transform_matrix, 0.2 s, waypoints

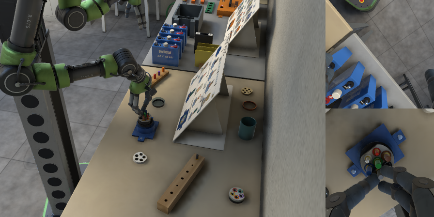R 287 -133 937, -3 -10 -99, -74 -66 9, 0, tips 0 -9 146, 12 10 148, -12 4 145. L 272 420 1042, 0 0 -100, -51 86 0, 126, tips 0 75 145, 12 -74 147, -12 -74 147. Base. Camera 302 -1180 1802, 5 77 -64, 100 -7 0
right matrix: 0.667 -0.745 -0.030 0.287 -0.743 -0.661 -0.100 -0.133 0.055 0.089 -0.994 0.937; gripper: 0.000; thumb: 0.000 -0.009 0.146; index: 0.012 0.010 0.148; middle: -0.012 0.004 0.145
left matrix: -0.863 -0.506 -0.001 0.272 -0.506 0.863 0.000 0.420 0.001 0.000 -1.000 1.042; gripper: 0.126; thumb: 0.000 0.075 0.145; index: 0.012 -0.074 0.147; middle: -0.012 -0.074 0.147
base: 0.000 0.000 0.000

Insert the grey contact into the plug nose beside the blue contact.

right matrix: 0.670 -0.742 -0.029 0.287 -0.740 -0.665 -0.095 -0.132 0.052 0.085 -0.995 0.937; gripper: 0.014; thumb: 0.000 -0.017 0.146; index: 0.012 0.016 0.147; middle: -0.012 0.013 0.146
left matrix: -0.863 -0.506 -0.003 0.272 -0.506 0.863 0.002 0.420 0.001 0.003 -1.000 1.042
